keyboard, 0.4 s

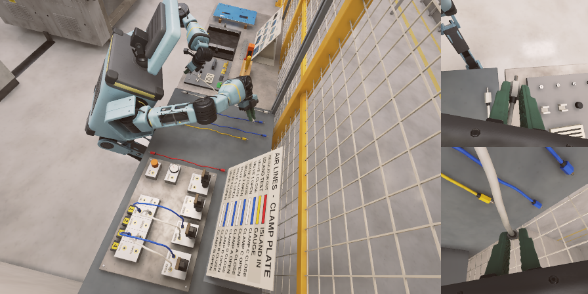R 285 928 767, 39 81 -44, 75 0 66, 15. L -109 917 1097, -50 82 27, 49 1 87, 15. Base. Camera 1062, 10 85 52, 99 -11 0

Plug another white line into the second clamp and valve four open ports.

R> a100 r50 s67 i15 e32 j6 x14 L> d67 r54 w27 k10 e16 l14 x15
